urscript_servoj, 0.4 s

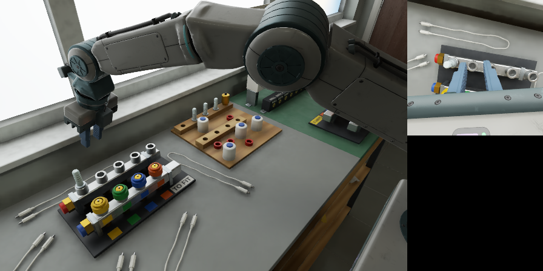R joints -33 59 -17 49 14 53 3, 754 326 194, 33 11 -94, 29 -96 -1, 27. Torso joints 555. Base. Camera 189 502 571, 57 -58 -58, -71 -70 0
servoj([-0.5705, 1.0347, -0.2917, 0.8550, 0.2459, 0.9226, 0.0592])
rq_move(193)
set_torso([0.555])
set_base([0.000, 0.000, 0.0000])

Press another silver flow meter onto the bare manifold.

servoj([-0.4324, 0.9569, -0.3142, 0.9963, 0.2960, 0.8843, -0.0595])
rq_move(186)
set_base([0.000, 0.000, 0.0001])
